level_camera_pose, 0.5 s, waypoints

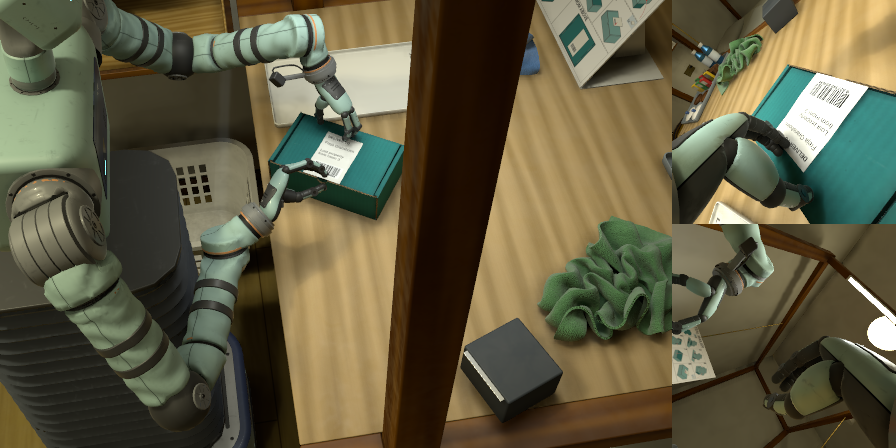R -41 1110 951, 93 21 32, 2 -87 50, 13, tips 13 26 105, 18 52 106, 4 52 105. L -19 1196 1160, -10 99 7, -82 -13 56, 48, tips 13 -9 104, 18 -70 105, 4 -69 105. Base. Camera 2082, -1 79 61, 100 1 0
R490777488593521532502413550013t500500500i500500500m500500500 L495799540490599507418487556048t500500500i500500500m500500500 B500500500

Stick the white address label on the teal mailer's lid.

R488787495575540553512414549022t500496500i500505500m499505501 L495800540489599508418486556051i499497500m500498501
